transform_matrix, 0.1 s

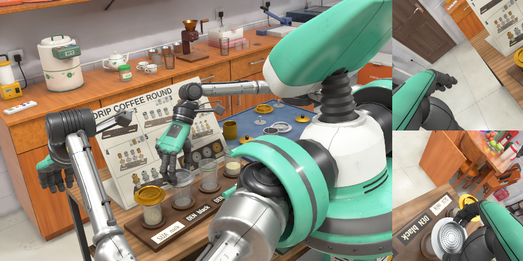R 440 138 119, 1 -1 -100, -31 95 -1, 55, tips 16 11 125, 24 81 126, 7 81 125, -10 44 56, -22 42 50. L 349 447 243, 0 0 -100, -100 1 0, 96, tips 15 12 123, 21 -106 124, 4 -106 125, -13 -107 122, -28 -104 102. Base. Camera -327 652 685, 72 -55 -43, -63 -77 -7
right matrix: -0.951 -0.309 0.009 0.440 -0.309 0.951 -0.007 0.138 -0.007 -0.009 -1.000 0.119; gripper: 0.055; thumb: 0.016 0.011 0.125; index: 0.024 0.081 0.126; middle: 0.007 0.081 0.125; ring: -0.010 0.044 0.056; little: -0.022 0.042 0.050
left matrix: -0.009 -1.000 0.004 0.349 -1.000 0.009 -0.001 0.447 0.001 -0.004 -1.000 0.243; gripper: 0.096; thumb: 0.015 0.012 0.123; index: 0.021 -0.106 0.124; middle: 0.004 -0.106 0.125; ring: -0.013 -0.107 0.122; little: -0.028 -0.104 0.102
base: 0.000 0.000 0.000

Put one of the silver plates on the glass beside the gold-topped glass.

right matrix: -0.951 -0.308 0.009 0.440 -0.308 0.951 -0.007 0.138 -0.007 -0.009 -1.000 0.117; gripper: 0.040; thumb: 0.016 0.018 0.125; index: 0.024 0.078 0.125; middle: 0.007 0.078 0.125; ring: -0.010 0.044 0.055
left matrix: -0.009 -1.000 0.004 0.349 -1.000 0.009 0.000 0.447 0.000 -0.004 -1.000 0.243
